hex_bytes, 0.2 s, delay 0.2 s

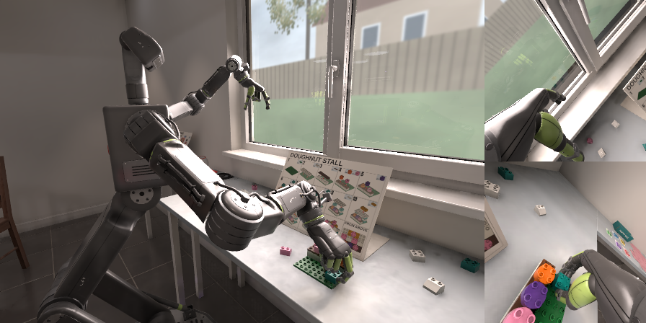R 231 448 586, -1 100 -1, 61 0 -79, 25, tips 15 26 124, 24 66 125, 6 67 124, -10 43 56, -22 41 51. L 70 18 1228, 0 100 0, -93 0 -36, 96, tips 15 12 123, 24 -105 124, 6 -106 125, -10 -40 67, -21 -39 60. Base. Camera 1234, -1 22 97, 100 3 0

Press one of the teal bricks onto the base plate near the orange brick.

8067FC7D5800800800A9980C7C380180283E80480283C7FB80080080080080080080C7F8801800800800000800800800800800800800800800800800800800800800800800800
